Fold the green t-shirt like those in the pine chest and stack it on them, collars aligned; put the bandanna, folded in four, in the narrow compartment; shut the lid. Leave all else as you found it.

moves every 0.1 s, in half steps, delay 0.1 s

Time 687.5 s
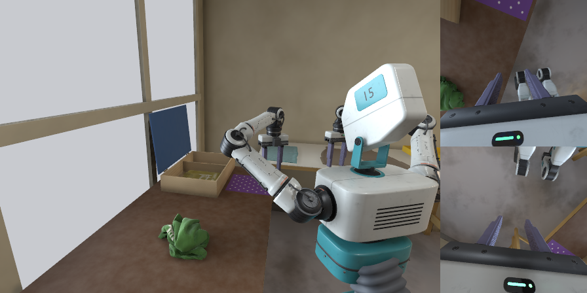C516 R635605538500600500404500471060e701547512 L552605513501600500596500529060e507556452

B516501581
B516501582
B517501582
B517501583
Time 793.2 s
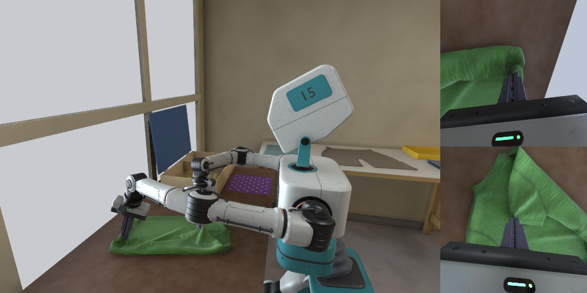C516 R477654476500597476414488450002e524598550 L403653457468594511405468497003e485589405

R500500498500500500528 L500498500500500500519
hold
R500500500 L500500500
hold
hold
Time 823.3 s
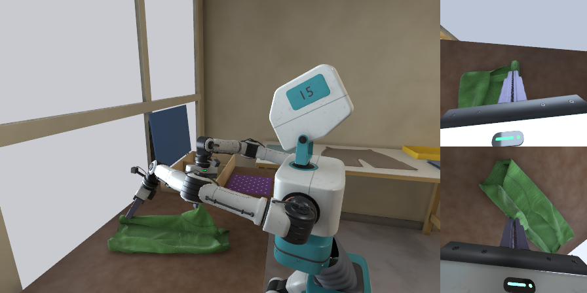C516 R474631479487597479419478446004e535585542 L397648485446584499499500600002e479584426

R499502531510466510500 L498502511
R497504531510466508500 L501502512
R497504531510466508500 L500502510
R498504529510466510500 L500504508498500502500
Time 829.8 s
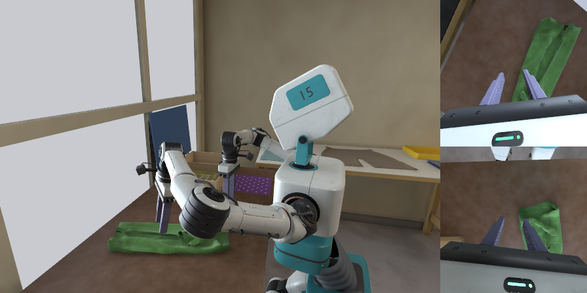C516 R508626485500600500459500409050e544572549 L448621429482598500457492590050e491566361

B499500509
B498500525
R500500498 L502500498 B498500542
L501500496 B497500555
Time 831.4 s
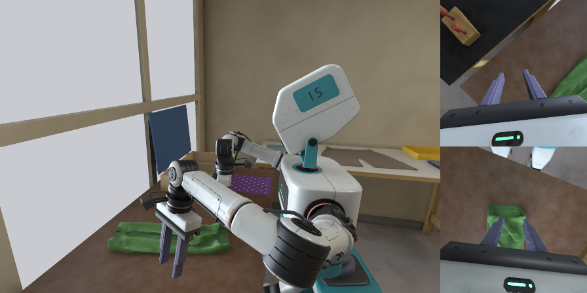C516 R502626454500600500492500400050e515572527 L466621382483598494429492570050e528566332

R477500507500514500500
R454502513500530500497
R446504514500536500500
R450506513500534500500
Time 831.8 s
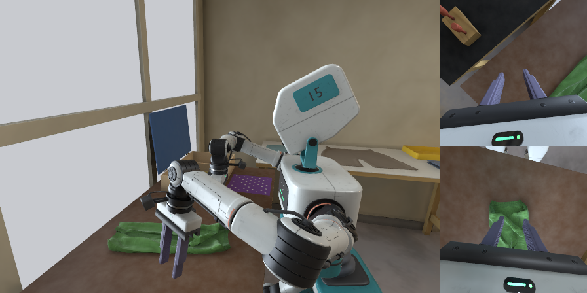C516 R494627457501600500474500403050e515572528 L466621382483598494429492570050e528566332

R454506513500534502500
R453508511500536502497
R455510510500534502500
R459512511500534500500
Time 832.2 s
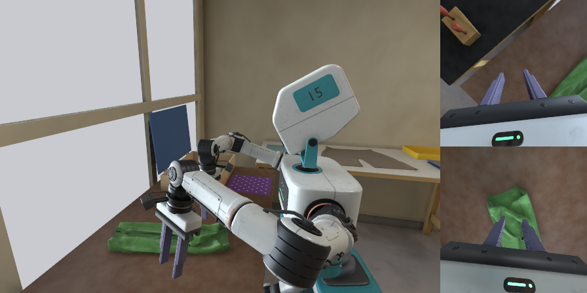C516 R485628459501600500452500412044e514573527 L466621382483598494429492570050e528566332

R461512511500534500500
R463514508500534502497
R467516508500534502500
R471516507500534502500
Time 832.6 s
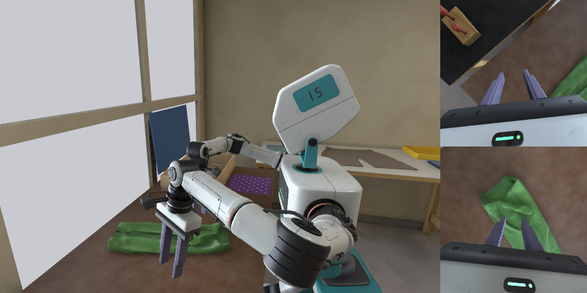C516 R477631461501600500431500428041e514574526 L466621382483598494429492570050e528566332

R471518507500534502500
R473518508500536500500
R477520507500536500500
R480520504500534502496
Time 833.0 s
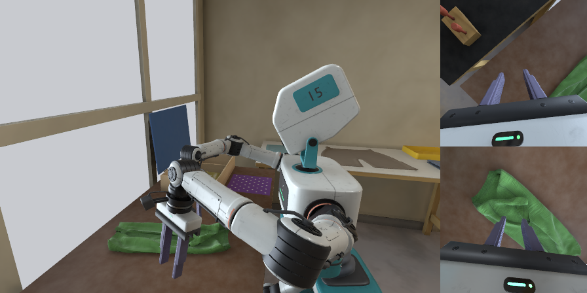C516 R471635463501600500414501449041e513576524 L466621382483598494429492570050e528566332

R482520502498534502500
R484522504498534500494
R489524505500534500500
R492524502500534500500
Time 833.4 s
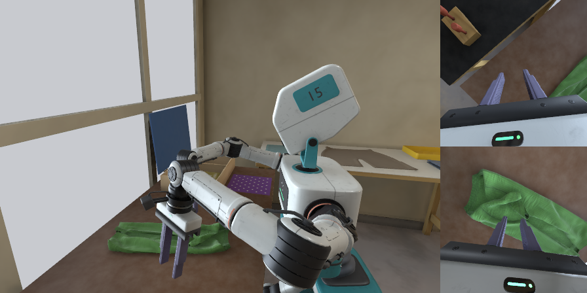C516 R467640463500600500404500474035e512578524 L466621382483598494429492570050e528566332

R494524499500534500500e500500498
R496526501500532500500e500500500
R498532498500520502500e498512502
R499542496
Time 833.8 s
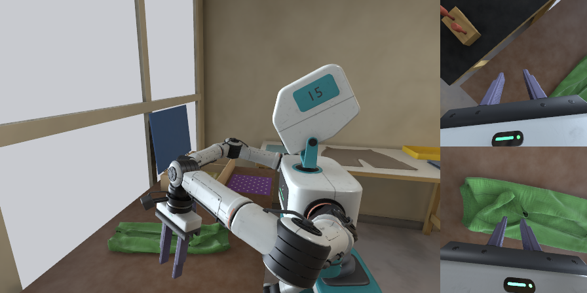C516 R466646463500600500400500498035e512579523 L466621382483598494429492570050e528566332

R501542494500500500500
R500536490500498500515
R502520481500500500500
R502508473500500500531
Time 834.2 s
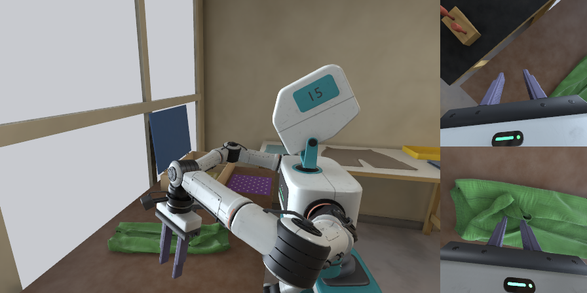C516 R466654462500600500400500499035e511584522 L466621382483598494429492570050e528566332

R502500465
R503500460500500500529
R502500463
R501500469500500500513
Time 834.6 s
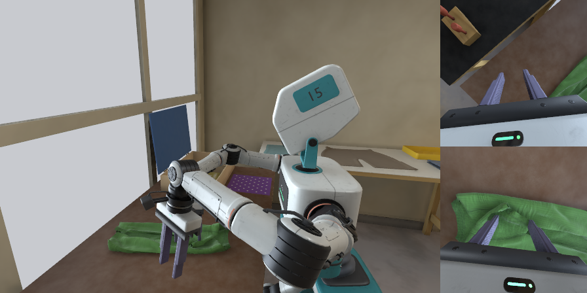C516 R467655454500600500400500499078e510584516 L466621382483598494429492570050e528566332

R502500471
R502500473500500500512
R503498479
R505496487498500500490
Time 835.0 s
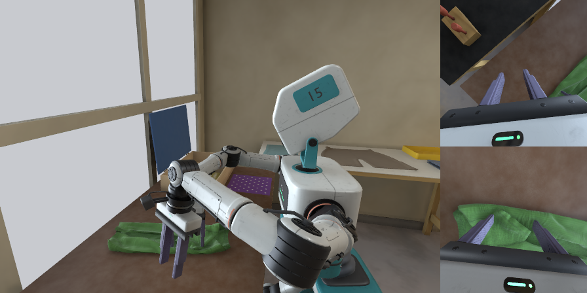C516 R467654447500600500400500499103e509585509 L466621382483598494429492570050e528566332

R512480497498500500490
R518464508500500500490
R524458517
R528462524500500500460
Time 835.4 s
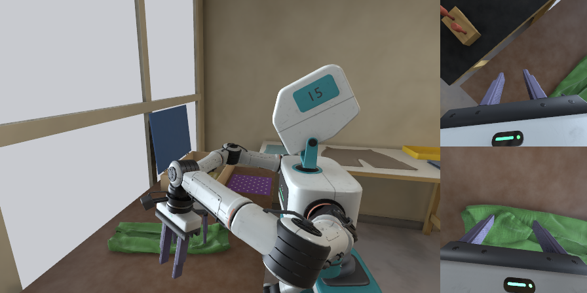C516 R470649448500600500400500499093e510582511 L466621382483598494429492570050e528566332

R527478531500500500466
R528494535500500500460
R529500539500500498460
R532502544502500498460
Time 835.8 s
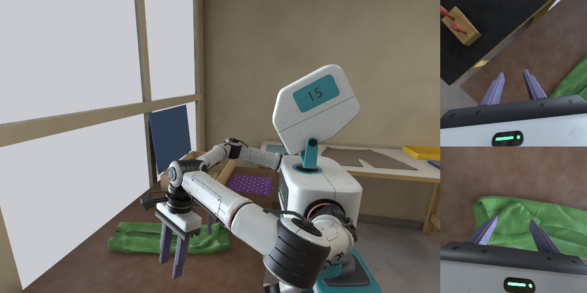C516 R476645455499600500400499499074e511579520 L466621382483598494429492570050e528566332

R534506550502500498476
R532508550
R520506532
R507502511
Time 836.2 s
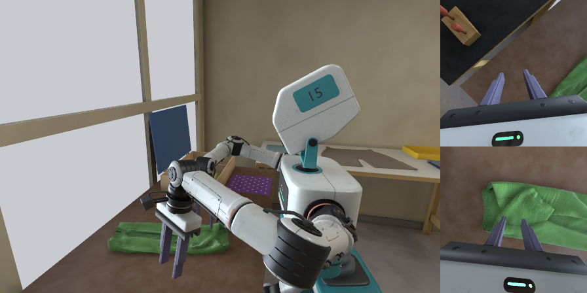C516 R483646465500600500400500499040e514579532 L466621382483598494429492570050e528566332

hold
R500500500500500500500
R500500500
R500504500
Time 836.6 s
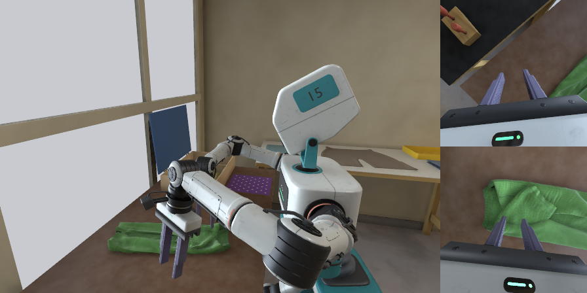C516 R484646466500600500400500499040e515579534 L466621382483598494429492570050e528566332

R502520498
R503538497
R503540497e498508498
R503534497e498508498
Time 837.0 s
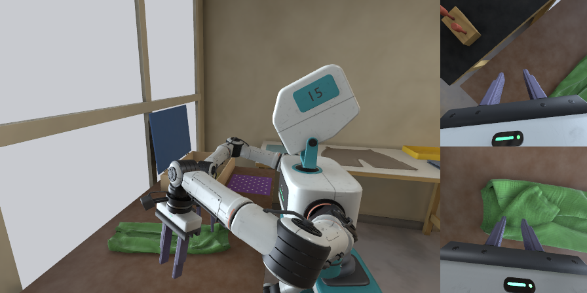C516 R484652465500600500400500499040e514581534 L466621382483598494429492570050e528566332

R502522498
R502514498
R500506500
hold
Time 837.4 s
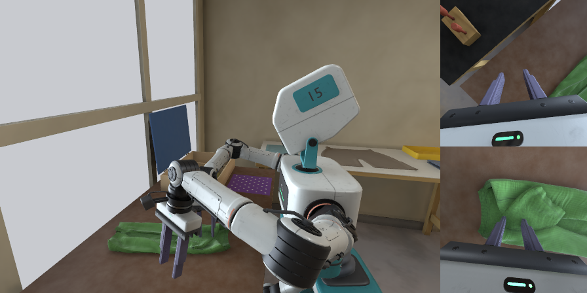C516 R484656465500600500400500499040e514583534 L466621382483598494429492570050e528566332

R501500506
R504500509
R506500517
R507500523
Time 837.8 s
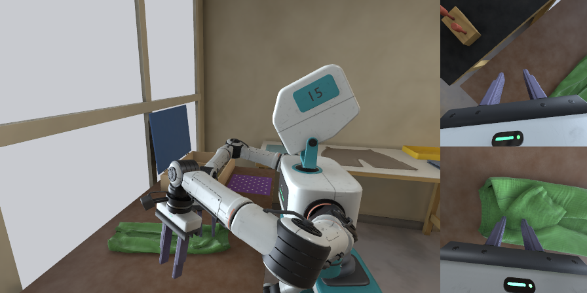C516 R485656467500600500400500499040e515583536 L466621382483598494429492570050e528566332

R508500527
R509502529
R508502527
R507498521
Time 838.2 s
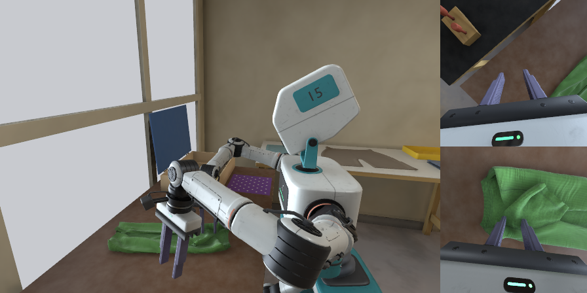C516 R487657472500600500400500499040e517583540 L466621382483598494429492570050e528566332

R506482517
R505464511
R504454509
R504454507500498500500 L500500500500502500500
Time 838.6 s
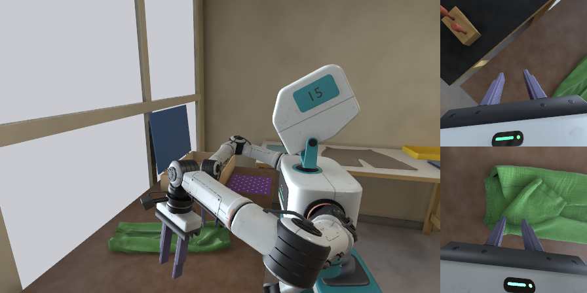C516 R488651475500600500400500499040e519581544 L466621382483598494429492570050e528566332

R503466505498484500500 L501500504502508500500
R504480507498470502500 L502502508504514499500
R502486508497464505500 L505504511503518497500
R501488506497464505503 L507504515505520497500
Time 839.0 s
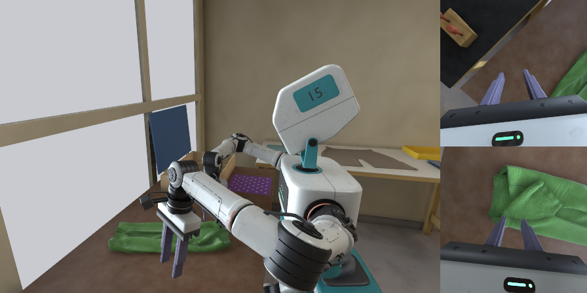C516 R489645477498600498401498483040e521579546 L466622383484599497435491575050e529567332

R503490505497464503500 L509504521505518497500
R503490505497462503500 L510506524503518497500
R504490507497462503500 L512508528503518497500
R502490508497464503500e512498516 L515510531506518499500
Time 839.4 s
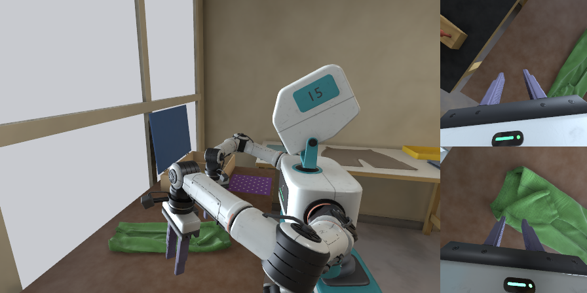C516 R489642479496600495410494456043e523579550 L468623388486599503446490584050e528568331

R503490505495464503500 L517510537506520499500
R503492505495464503500 L519510541503520497500
R503494505497464503500 L521512547503518497500e490494510
R501494506497464505503 L521514549505518497500e490494510
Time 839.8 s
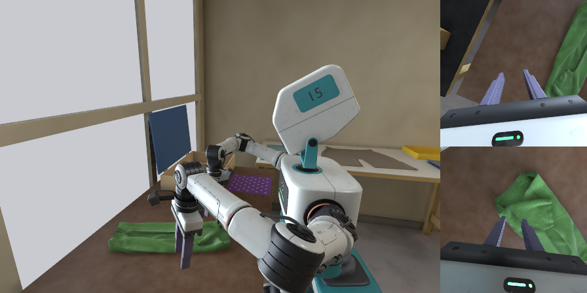C516 R490640480496599490426490433043e525580554 L472625396488599508459488590050e526569332

R503494505497464505500 L524514552505518497500e487496513
R503494505497464503500 L527516555505518497500
R503494505497462503500 L528516559504518499500
R503496503497462503504 L531518563506518499500
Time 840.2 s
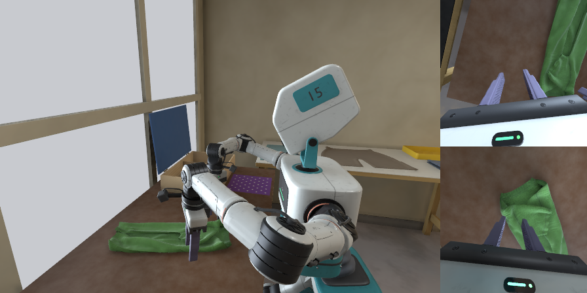C516 R490639481496599486448486416045e527582556 L477628408492599513472485595050e523568336

R503498505497464503500 L531518567505518497500
R501496506495464505500 L532520571505520497497e473494535
R501496504495464505500 L533520574505520497500e472490541
R503498503497464503500 L536522576505518497500
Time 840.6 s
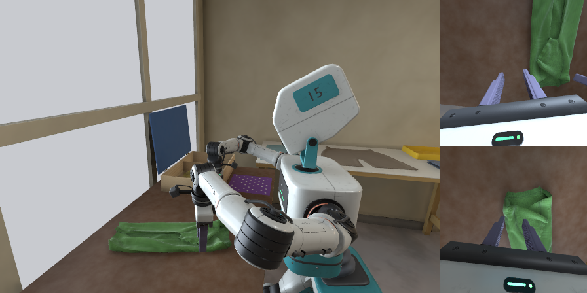C516 R491638482497598482475482405047e528584559 L484633424496598517486482597050e518567342

R503500503497464503500 L538522578506518499500
R503500505497466503500 L536520576506518499500
R503500503498478502500 L521512549
R500500500 L505504515
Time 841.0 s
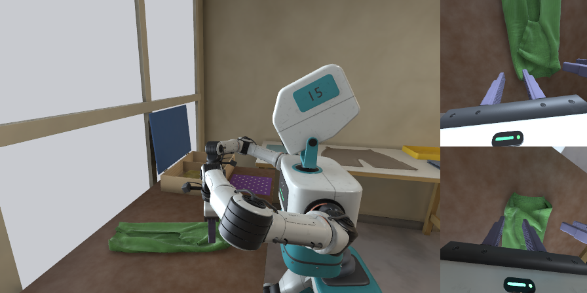C516 R491638483500598479500479402047e529586560 L492637440500598520499480598047e511566352

L500500500
hold
hold
hold
R502528508 L502528510
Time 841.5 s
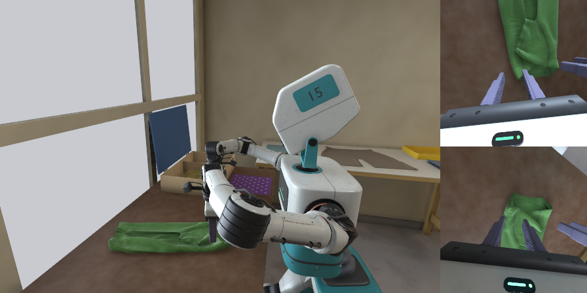C516 R491638483500598479502479402047e529586560 L492638441500598521498479598047e510566354

R504556516500500500497 L503556522500500500497e483512522
R504560516 L503560522e483512524
R502548510 L504548516
R501538504 L502538508
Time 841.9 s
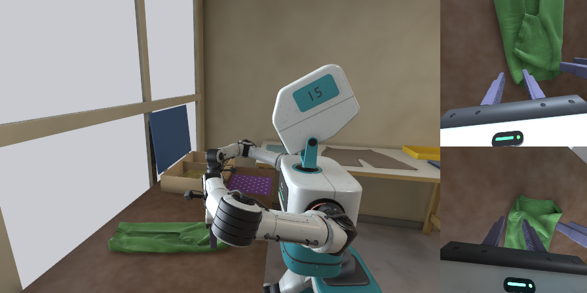C516 R492648486500598479502479402044e531591563 L492648444500598521498479598047e507569357

R500532500 L501532504
R502528498e500504500 L499526504
R502522498 L500522502
R500516498 L500516502
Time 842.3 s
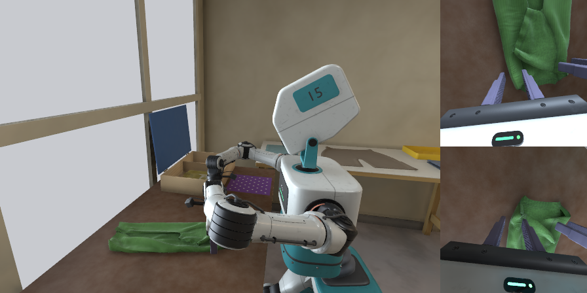C516 R492655486500598479502479402044e531594563 L493655446500598521498479598044e505572359

R500510498 L500510502
R500504498 L498506500
hold
hold
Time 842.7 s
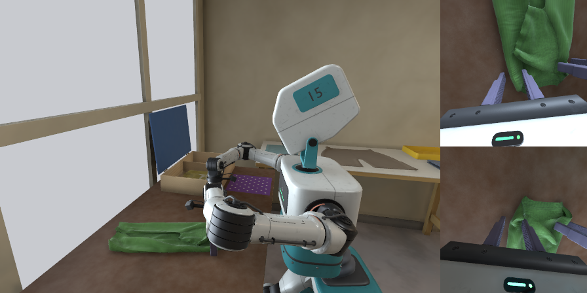C516 R492657485500598479502479402044e531595563 L492657446500598521498479598044e504573360

R500500500500500500495 L500500500500500500494
hold
hold
hold
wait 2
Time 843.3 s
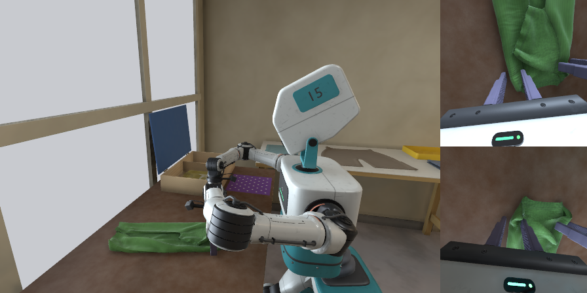C516 R492657485500598479502479402039e531595563 L492657446500598521498479598038e504573360

R500502500500500500494 L500500500500500500494
hold
hold
R500500500500500500494 L500502500500500500495
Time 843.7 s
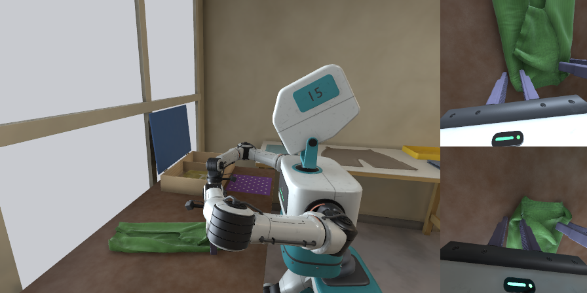C516 R492657485500598479502479402033e531595563 L492657446500598521498479598032e504573360

hold
R500502500
R500502500500500500495 L500500502500500500494
hold
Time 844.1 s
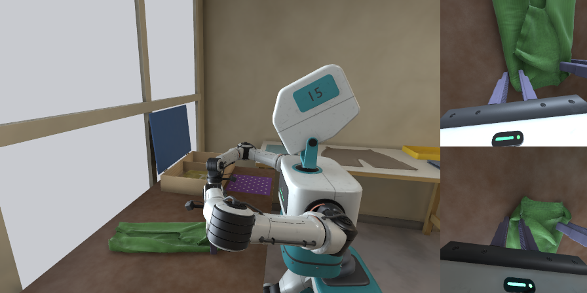C516 R492657485500598479502479402027e531595563 L492657446500598521498479598027e504573360

hold
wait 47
R500500500500500500493 L500502500500500500494
hold
hold
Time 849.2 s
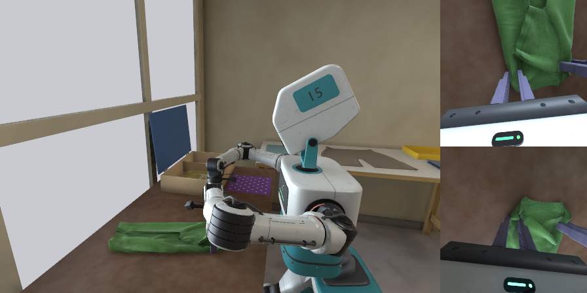C516 R492657485500598479502479402022e531595563 L492657446500598521498479598021e504573360

R500502500500500500504
hold
hold
R500500500500500500492 L500500500500500500492
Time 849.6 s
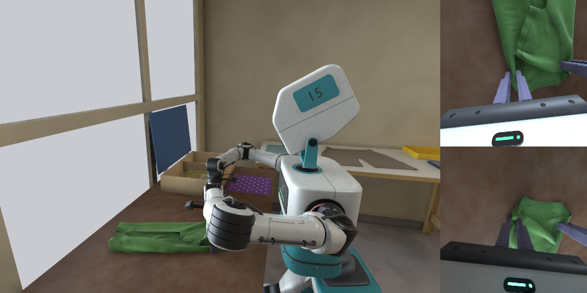C516 R492657485500598479502479402015e531595563 L492657446500598521498479598015e504573360

R500500500500500500492 L500500500500500500492
R500500500500500500492 L500500500500500500495
hold
R502502500500500500495
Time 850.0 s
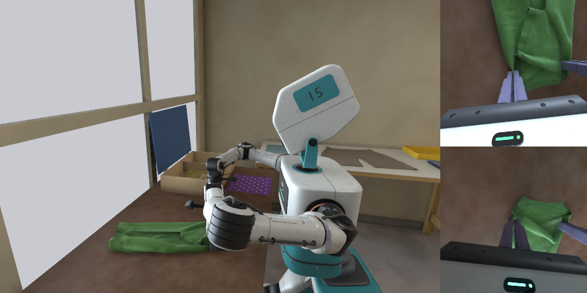C516 R492657485500598479502479402006e531595563 L492657446499598521498479598004e504573360

hold
R500502500
hold
hold
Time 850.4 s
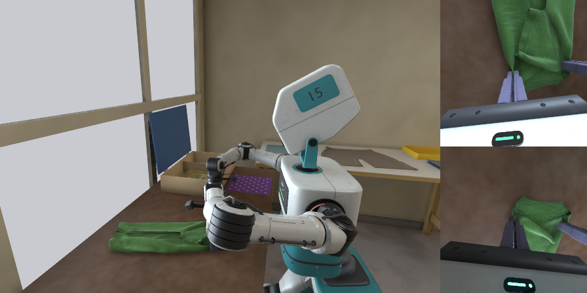C516 R492657485500598478502478402003e531595563 L492657446499598521498479598004e504573360

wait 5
R502482502495510497500 L503480497505492497500
R507460503490520494500 L505458497511482493500
R508450500488522492500 L506450499513478495500
R508450500486522493500 L508452500513478493500e522484468
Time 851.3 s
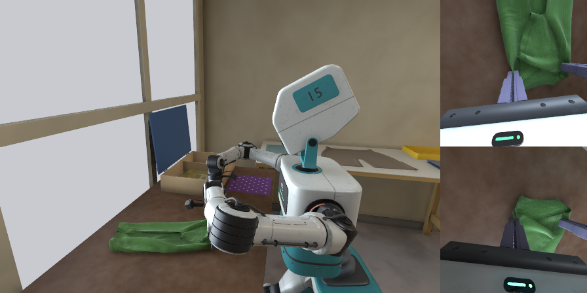C516 R493653485500597475494475403003e533594565 L493653446500597525491475596004e506572356

R509452502488526491500 L510454500512474489500
R511454502489532486500 L513454501511468487500
R513458501488534484500 L515456501511466487500
R515458501489534486500 L514458499511466485500
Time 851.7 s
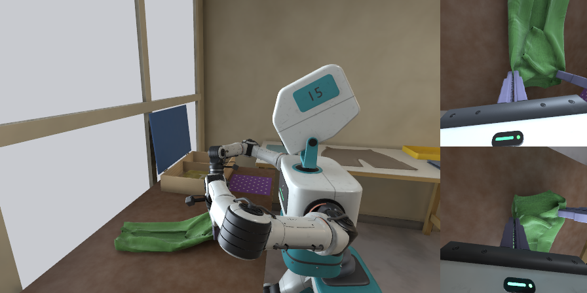C516 R495642485501594466473468409003e537592568 L495642446500594534470468590004e511569350

R516460498489534486500 L516460500511468485500
R516462498489532486500 L515462501511468485500
R516464500489532486500 L514466499511466485500
R516466500488534484500 L514466499511466485500e525488476
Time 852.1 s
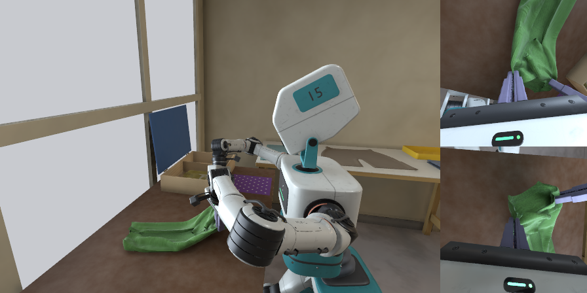C516 R498633485501591458447464423003e542590572 L499633446500591542445465576004e515568344

R514468499490530484500 L515468501509470486500
R512470499493526485500 L515470501507474484500
R513472501495526485500e513486505 L512472499507474484500
R513472501494526483500e516484507 L512472499507474484500
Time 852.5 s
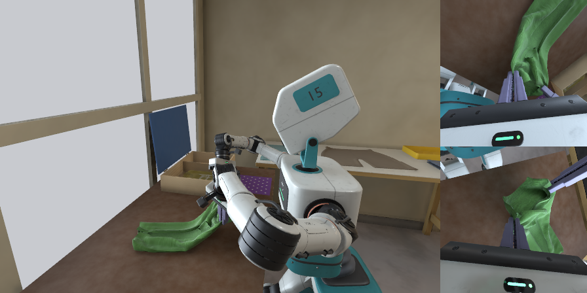C516 R501626485501587451427467440003e546588574 L502626446500587549425467558004e520566340

R513474501494526483500 L514472499507474484500
R513476501495526485500 L512476499505476485500
R512476499495524485500 L512476499505476485500
R512478499495524485500 L513478501507474484500
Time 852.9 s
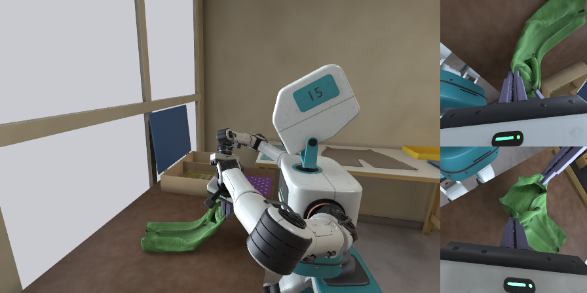C516 R504620486501585447413475457003e550586576 L505620446500585553412475541004e523565337

R512480499494526483500 L511480502507474484500
R512482499495524485500 L510482500505476485500
R506488501496514491500 L508490498504486491500
L502496500
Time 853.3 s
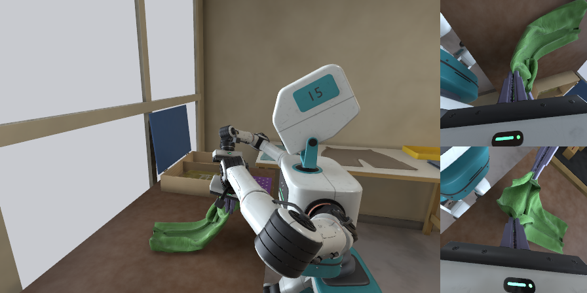C516 R507615485501582443404484475003e553585577 L507615446500582557404484522004e526564335

hold
hold
hold
hold
